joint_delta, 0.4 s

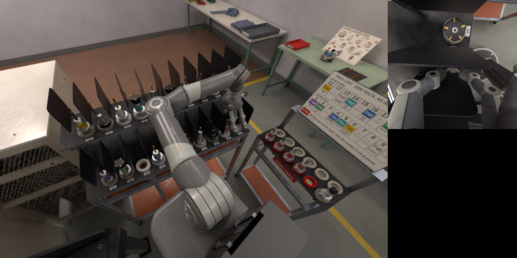R joints 6 90 -97 102 -51 -120 -54, 355 -461 1147, 0 0 -100, -97 24 0, 27, tips 0 -26 176, 30 124 157, 0 24 178, -30 121 160. Torso joints 982. Base. Head -40 52. Camera -2 108 1844, 47 -40 -79, -64 -77 0

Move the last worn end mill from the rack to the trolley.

R496541533508527537479501t500500500i500500500m500500500r500504496 T503
